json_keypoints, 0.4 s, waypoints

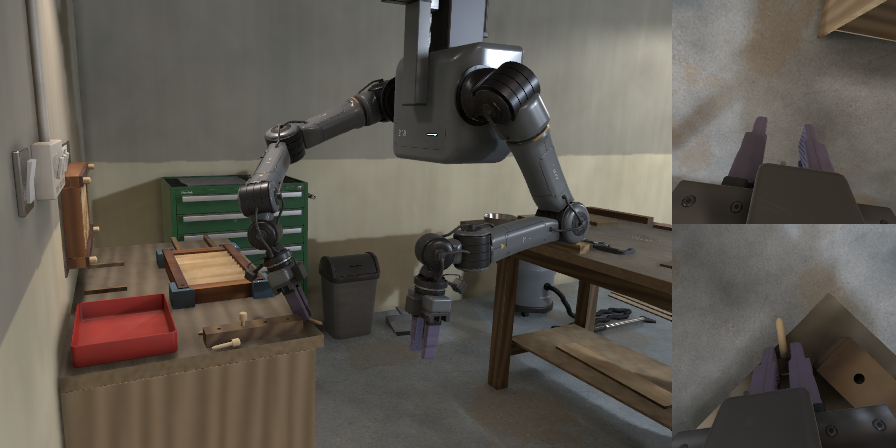R 413 48 20, -35 26 -90, 60 80 0, 15. L 227 260 -8, 11 3 -99, -4 -100 -4, 35. Base. Camera 817 1085 458, -41 -89 -20, -91 42 2
{"right": {"points": [455.0, 16.5, 127.5, 402.4, 34.0, 19.7, 423.2, 61.7, 19.6]}, "left": {"points": [214.3, 256.3, 111.7, 226.1, 233.1, -8.5, 228.1, 287.5, -6.5]}, "base": [0.0, 0.0, 0.000]}

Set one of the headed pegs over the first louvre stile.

{"right": {"points": [455.9, 2.5, 192.5, 407.7, 25.8, 84.6, 419.9, 42.0, 84.5]}, "left": {"points": [214.3, 256.4, 111.6, 226.0, 233.2, -8.7, 228.0, 287.7, -6.7]}, "base": [-0.2, -0.4, 0.000]}
